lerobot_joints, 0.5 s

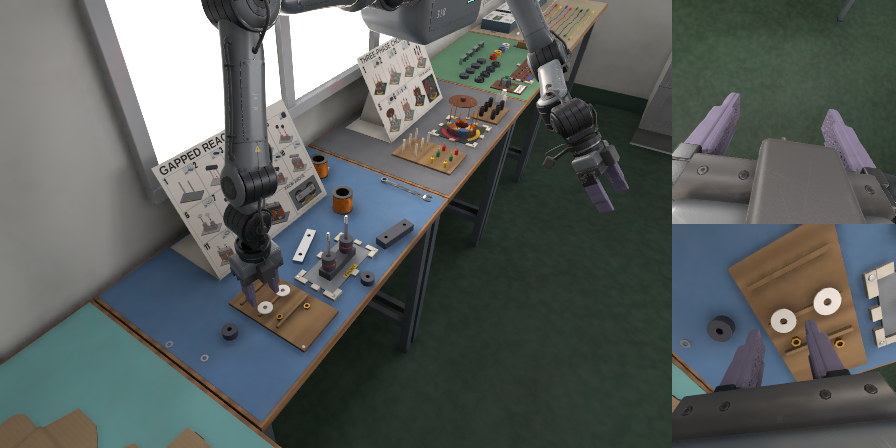R joints 3 100 -79 89 -14 12 96, 112 -684 70, 0 1 -100, 12 99 1, 46. L joints 34 15 -68 94 19 -75 51, 563 0 175, 71 0 -71, 0 -100 0, 94. Torso joints 544. Base. Camera 647 -1016 799, -52 54 -66, 73 68 -1
{"right_j1.pos": 3.0, "right_j2.pos": 100.4, "right_j3.pos": -78.8, "right_j4.pos": 88.9, "right_j5.pos": -14.5, "right_j6.pos": 12.0, "right_j7.pos": 96.1, "right_grip.pos": 49, "left_j1.pos": 33.6, "left_j2.pos": 15.5, "left_j3.pos": -68.4, "left_j4.pos": 93.7, "left_j5.pos": 19.2, "left_j6.pos": -74.7, "left_j7.pos": 50.6, "left_grip.pos": 100, "t1.pos": 544.5, "forward.pos": 0.0, "left.pos": 0.0, "turn_left.pos": 0.0}

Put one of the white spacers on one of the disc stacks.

{"right_j1.pos": 2.8, "right_j2.pos": 98.1, "right_j3.pos": -78.9, "right_j4.pos": 86.9, "right_j5.pos": -14.0, "right_j6.pos": 11.3, "right_j7.pos": 95.7, "right_grip.pos": 45, "left_j1.pos": 33.6, "left_j2.pos": 15.5, "left_j3.pos": -68.4, "left_j4.pos": 93.7, "left_j5.pos": 19.2, "left_j6.pos": -74.7, "left_j7.pos": 50.6, "left_grip.pos": 100, "t1.pos": 544.4, "forward.pos": 0.0, "left.pos": 0.0, "turn_left.pos": 0.0}
